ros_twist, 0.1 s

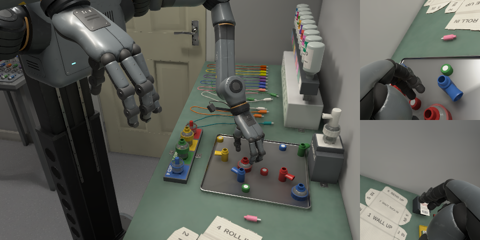R 516 -254 506, 0 0 -100, 100 0 0, 96, tips 17 -13 122, 29 106 123, 6 107 125, -18 107 121. L 501 245 67, 0 0 -100, -94 34 0, 58, tips 17 -9 124, 27 -83 125, 6 -84 125, -13 -40 67. Base. Camera 851 -529 729, -53 66 -53, 79 61 -4

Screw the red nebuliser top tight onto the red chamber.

right_twist: {linear: {x: 0.000, y: 0.000, z: 0.000}, angular: {x: 0.00, y: 0.00, z: 0.00}}
right_gripper: {position: 0.096}
right_thumb: {thumb_x: 0.000, thumb_y: 0.000, thumb_z: 0.000}
right_index: {index_x: 0.000, index_y: 0.000, index_z: 0.000}
right_middle: {middle_x: 0.000, middle_y: 0.000, middle_z: 0.000}
right_ring: {ring_x: 0.000, ring_y: 0.000, ring_z: 0.000}
left_twist: {linear: {x: -0.007, y: -0.003, z: -0.110}, angular: {x: 0.00, y: 0.00, z: 0.00}}
left_gripper: {position: 0.058}
left_thumb: {thumb_x: 0.000, thumb_y: 0.000, thumb_z: 0.000}
left_index: {index_x: 0.000, index_y: 0.000, index_z: 0.000}
left_middle: {middle_x: 0.000, middle_y: 0.000, middle_z: 0.000}
left_ring: {ring_x: 0.000, ring_y: 0.000, ring_z: 0.000}
cmd_vel: {linear: {x: 0.000, y: 0.000}, angular: {z: 0.00}}
